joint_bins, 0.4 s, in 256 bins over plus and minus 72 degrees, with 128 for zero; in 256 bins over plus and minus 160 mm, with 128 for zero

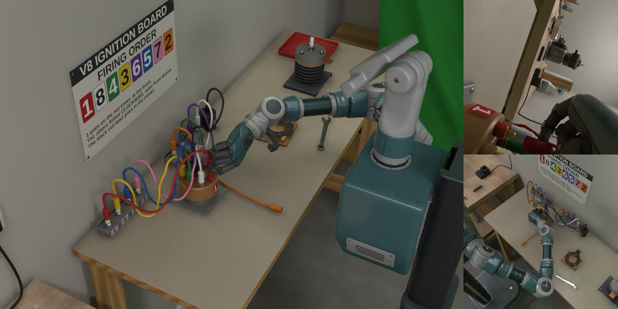R joints 41 61 -50 114 123 -34 -133, 522 -67 133, 78 52 -36, -54 84 3, 3, tips 17 34 106, 20 58 108, 7 45 62, -11 43 56, -22 42 51. Torso joints 673. Base. Camera -128 1003 1209, 36 -68 -64, -88 -48 0

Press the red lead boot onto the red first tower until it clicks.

109 124 142 126 143 131 104 0 129 128 127 128 128 128 128 128 128 128 128 128 128 128 128 128 128 128 128
